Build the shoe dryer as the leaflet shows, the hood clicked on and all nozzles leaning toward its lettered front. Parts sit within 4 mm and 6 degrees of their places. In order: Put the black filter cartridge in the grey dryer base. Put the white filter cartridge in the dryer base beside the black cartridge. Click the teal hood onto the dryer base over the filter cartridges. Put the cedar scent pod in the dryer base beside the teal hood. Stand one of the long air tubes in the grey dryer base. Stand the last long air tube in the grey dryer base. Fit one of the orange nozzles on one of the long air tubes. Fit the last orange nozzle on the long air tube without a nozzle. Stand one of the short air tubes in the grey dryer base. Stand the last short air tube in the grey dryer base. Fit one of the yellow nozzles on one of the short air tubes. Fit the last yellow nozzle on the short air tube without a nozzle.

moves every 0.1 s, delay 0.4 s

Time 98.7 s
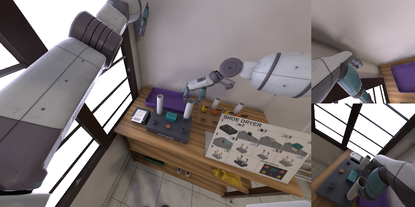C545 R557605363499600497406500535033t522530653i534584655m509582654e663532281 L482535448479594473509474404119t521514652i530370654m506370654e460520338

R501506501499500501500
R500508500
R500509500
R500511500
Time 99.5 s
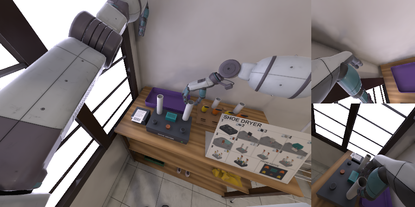C546 R557609364494599492406498535033t522530653i534584655m509582654e663534282 L482535448479594473509474404119t521514652i530370654m506370654e460520338

Rt502521495i498485496m500493498
hold
Rt501516497i498489497m500495499
R501504500t500505499i499496499m500498499
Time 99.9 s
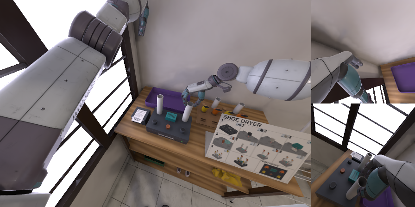C545 R557612364494600492406497535033t522530653i534584655m509582653e663536283 L482535448479594473509474404119t521514652i530370654m506370654e460520339

Rt500499500i500501500m499500500
Rm500501500
R501503500i500501500m500501500
Rt500499500i500501500m500501500
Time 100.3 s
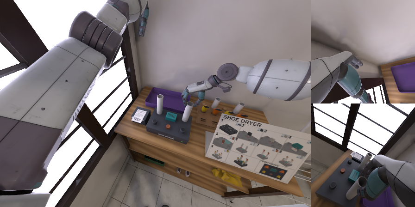C545 R557612364494600492406498535033t522530653i534584655m509582654e662536283 L482536448479594473509474404119t521514652i530370654m506370654e460520339

Rt500497500i500503500m500503500
Rt500493500i500508499m500508500
R499498500t500490500i500511499m500512500
R499487500t500490500i500510500m500512501e500492499
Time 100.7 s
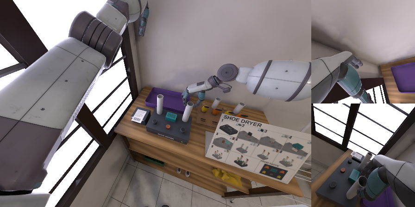C546 R558613364494599492406498535037t522528653i534586655m509584654e662536282 L482535448479594473509474404119t521514652i530370654m506370654e460520338

R502475500t499495500
R516475502
R531484502
R544494504500500499500
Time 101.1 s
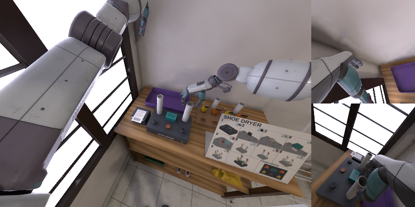C545 R557612364494599492406498535054t522520653i534595654m509594654e662536283 L482535448479594473509474404119t521514652i530370654m506370654e460520338

R551503505501500499500e511502476
R554510505501499499500e510503477
R553512505501499499500e508504480
R552514505501500499500e507505482
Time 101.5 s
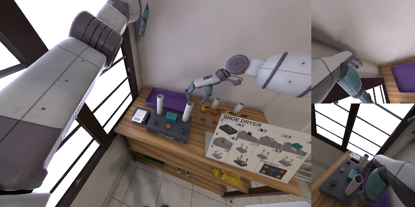C545 R567603365495600492406498535062t521517653i534599655m509599655e665534278 L482536448479594473509474404119t521514652i530370654m506370654e461520339

R552515505501500498500e506504484
R552518504501499498500e504505489
R552517504e503504491
R552517504501500498500e503503491
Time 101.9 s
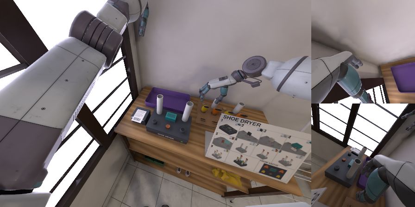C546 R589608368495600494406498534062t521517653i534599655m509599655e669536268 L482536448479594473509474404119t521514652i530370654m506370654e460520339

R551519504501500498500e502503494
R550519505
R551518505501500499500
R551519504502500498500
